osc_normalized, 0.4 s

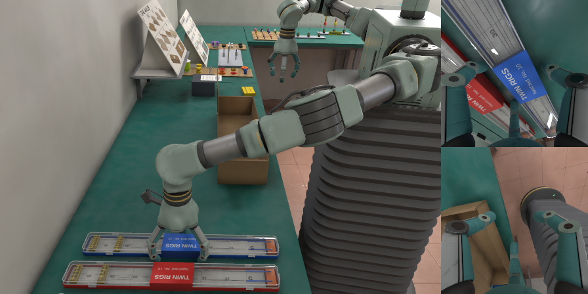R 354 -284 990, 0 -1 -100, -86 50 0, 74, tips 0 -45 147, 39 23 147, -39 22 146. L 549 527 818, 0 0 -100, 18 -98 0, 100, tips 0 58 147, 50 -29 146, -50 -29 147. Base. Camera 363 1088 1436, 15 -85 -50, -98 -18 2

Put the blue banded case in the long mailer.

[0.000, 0.000, 0.000, 0.000, 0.000, 0.000, -0.04, 0.000, 0.000, 0.000, 0.000, 0.000, 0.000, 0.000, 0.000, 0.000, 0.000, 0.000, 0.000, 0.000, 0.000, 0.000, -0.07, 0.000, -0.082, 0.000, -0.071, 0.038, 0.000, 0.070, 0.037, 0.000, 0.000, 0.000, 0.000]
